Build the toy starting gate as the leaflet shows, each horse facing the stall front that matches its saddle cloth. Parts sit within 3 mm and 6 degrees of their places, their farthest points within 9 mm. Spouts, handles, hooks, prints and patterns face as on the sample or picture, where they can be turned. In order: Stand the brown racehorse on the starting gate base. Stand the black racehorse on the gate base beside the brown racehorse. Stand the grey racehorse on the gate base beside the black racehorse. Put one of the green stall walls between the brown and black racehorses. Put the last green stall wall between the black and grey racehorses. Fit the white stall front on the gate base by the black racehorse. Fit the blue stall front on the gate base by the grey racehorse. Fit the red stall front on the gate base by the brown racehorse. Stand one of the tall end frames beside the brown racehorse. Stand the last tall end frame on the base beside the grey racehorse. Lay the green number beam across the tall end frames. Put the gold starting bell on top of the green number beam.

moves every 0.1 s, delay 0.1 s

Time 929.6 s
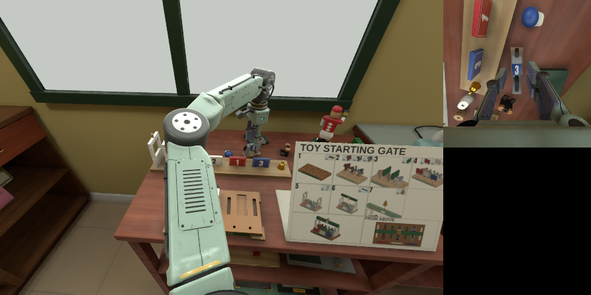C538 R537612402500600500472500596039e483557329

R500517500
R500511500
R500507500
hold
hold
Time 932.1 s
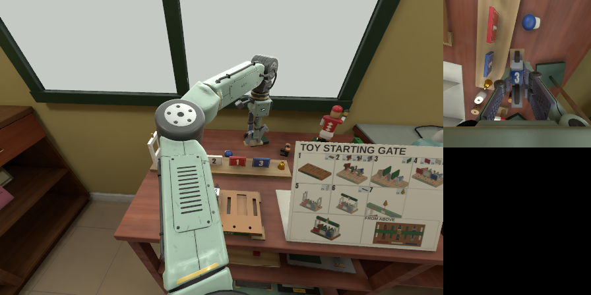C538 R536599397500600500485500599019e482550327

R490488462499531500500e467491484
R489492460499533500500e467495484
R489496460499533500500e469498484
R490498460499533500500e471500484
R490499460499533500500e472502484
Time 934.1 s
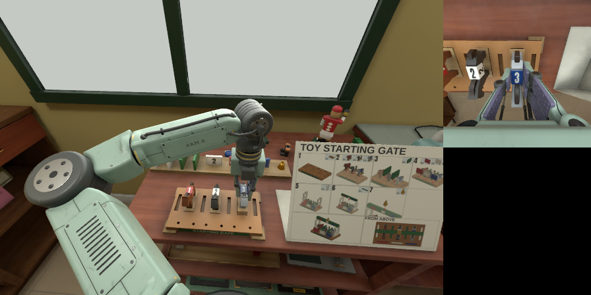C538 R519610333500600500600500492019e436564302

R500501500
R500503500
R500505500
R500506500
R500505500
R501504499
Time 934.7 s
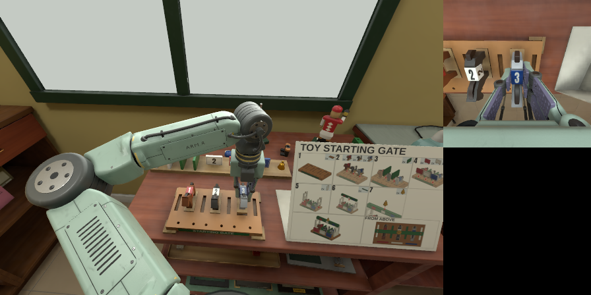C538 R519611333500600500600500492019e436565302

R501504499
R500504500
R500504500
R500504500
R500503500
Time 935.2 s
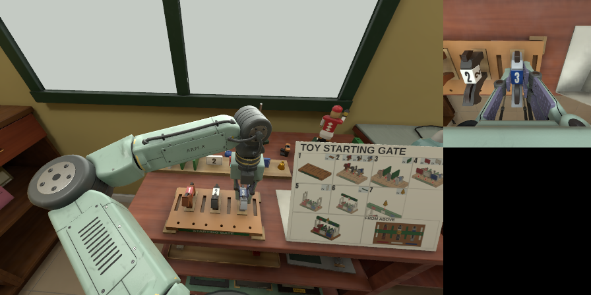C538 R519613333500600500600500492019e436566302

hold
hold
R500500500
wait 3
R500500500500500500513
hold
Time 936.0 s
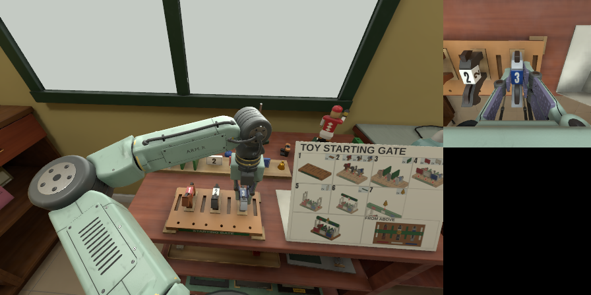C538 R519614333500600500600500492019e435566302

hold
hold
hold
hold
R500496500500500500487
R500486500
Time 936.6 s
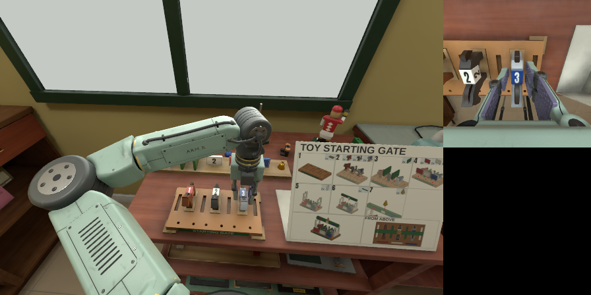C538 R519614333500600500600500492033e435566302

R500476501
R499468501500499500500e503473494
R497468504500494500500e502462488
R492472509500484500500e501467487
R488481514500475500500e500479489
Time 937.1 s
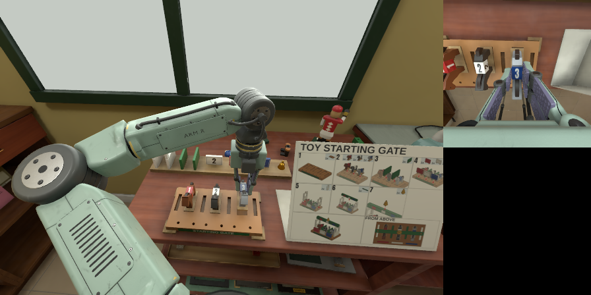C538 R519602334500600500600500495020e437556300

R486489517500470500500e498491492
R485493518500468500500e498496495
R485495518500467500500e498494494
R484497518500466500500e499490493
R485499518500467500500e500489493
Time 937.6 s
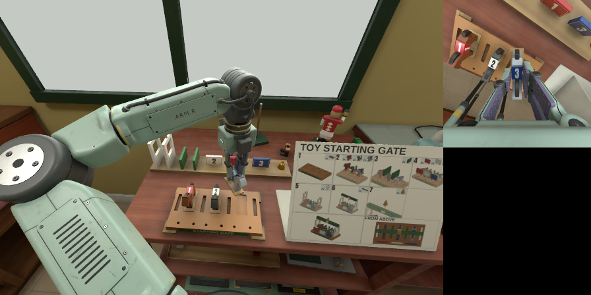C538 R512595343500600500588500547020e436550296

R484499519500467500500e501489494
R484500518500467500500e501491495
R484500518500466500500e500498499
R485501518500467500500e501499500
R485502519501467501500e500502501
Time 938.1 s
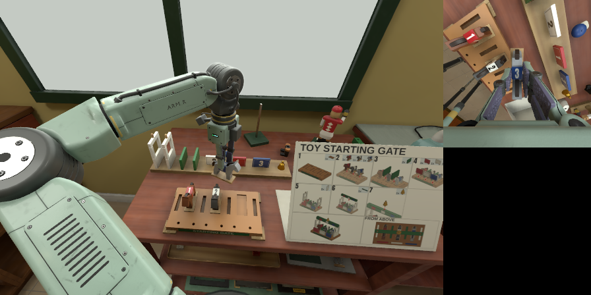C538 R504595352500600499546500589020e436546293

R485502518501468501500e499509505
R485503518500467500500e499507504
R485503518500467500500e502499502
R484503519500466500500e503494500
R485503518501467500500
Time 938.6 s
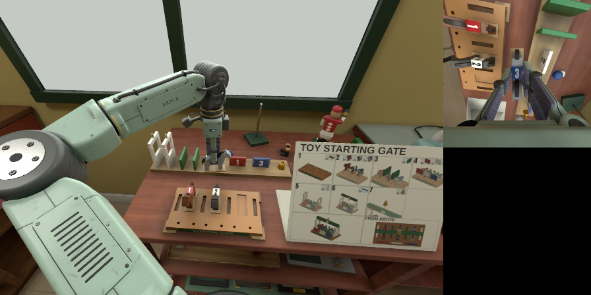C538 R496597362500600499487501599020e436548295

R484504518500467500500e501507506
R485504518500468501500e501511508
R485505518500468500500e502505506
R484505518501467500500e504499505
R485506518501467500500e504498504
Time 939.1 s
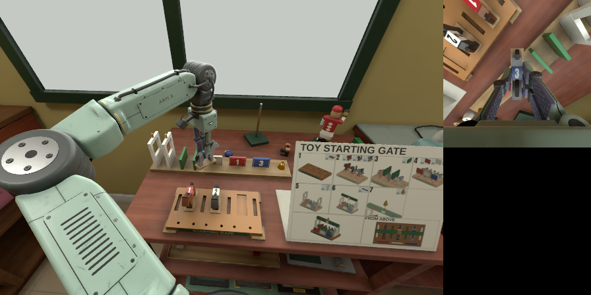C538 R487599372500600499433501574020e437549297

R485508518500467501500e505499505
R485508518500468500500e505499506
R487510516500471500500
R489512513501477500500
R493514509501484501500
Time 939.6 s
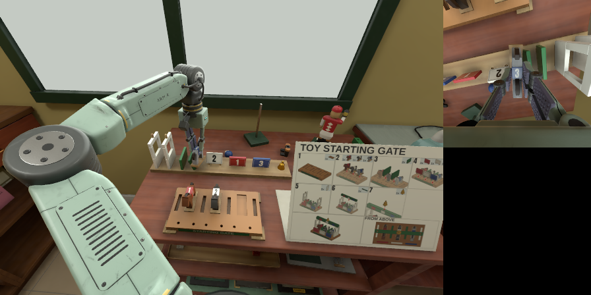C538 R480602380501600499404501530021e440549300

R494512506501490501500
R497507503500495500500
hold
R499501500500500501500
hold
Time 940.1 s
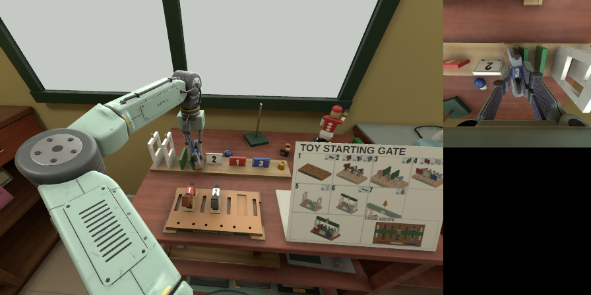C538 R478607384501600499400501508021e440552302

R500500499
R501501499
R503501498
R505502498
R505502498
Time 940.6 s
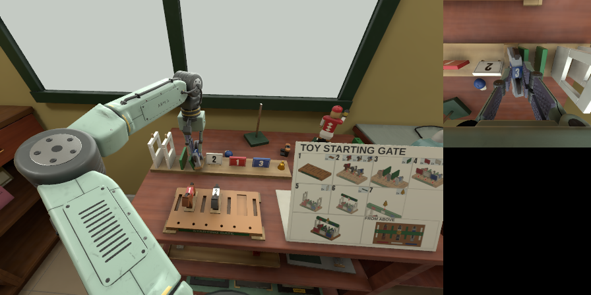C538 R478608383500600500400500508021e440552302

R505503498
R505504497
R505504498500500500500e500498498
R504505498
R504505498
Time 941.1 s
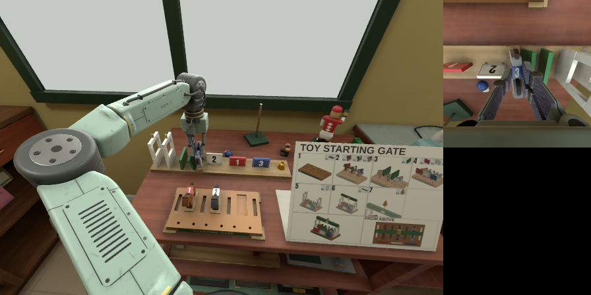C538 R480609382500600500400500508021e440551302

R504505498
hold
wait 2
R500500500
hold
hold
